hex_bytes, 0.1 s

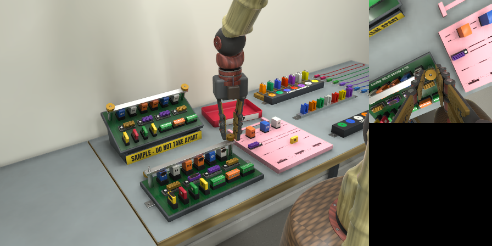R 110 491 875, 1 100 -1, 99 -1 11, 24. Base. Camera 589, -3 46 89, 100 6 0

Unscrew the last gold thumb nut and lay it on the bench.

8008008008078057DEE40800800800
